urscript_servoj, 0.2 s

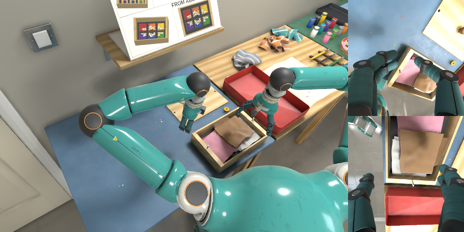R joints 141 61 -74 121 115 -90 53, 389 -61 150, 7 4 -100, 76 64 8, 124, tips 0 -72 147, 12 69 148, -12 70 148. L joints 148 89 -79 133 -63 93 47, 380 198 170, 17 0 -99, 85 -51 14, 30, tips 0 24 145, 12 -23 147, -12 -23 147. Torso joints 313. Base. Camera -139 320 862, 62 -8 -78, -8 -100 3
servoj([2.4667, 1.0718, -1.2844, 2.1184, 2.0020, -1.5764, 0.9202]) # right
rq_move(4) # right
set_thumb([0.000, -0.072, 0.147]) # right
set_index([0.012, 0.069, 0.148]) # right
set_middle([-0.012, 0.070, 0.148]) # right
servoj([2.5915, 1.5486, -1.3845, 2.3236, -1.0993, 1.6243, 0.8195]) # left
rq_move(194) # left
set_thumb([0.000, 0.024, 0.145]) # left
set_index([0.012, -0.023, 0.147]) # left
set_middle([-0.012, -0.023, 0.147]) # left
set_torso([0.313])
set_base([0.000, 0.000, 0.0000])

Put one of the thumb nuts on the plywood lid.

rq_move(0) # right
set_thumb([0.000, -0.075, 0.146]) # right
set_index([0.012, 0.074, 0.147]) # right
set_middle([-0.012, 0.073, 0.147]) # right
set_thumb([0.000, 0.025, 0.145]) # left
set_index([0.012, -0.023, 0.146]) # left
set_base([0.000, 0.000, 0.0002])
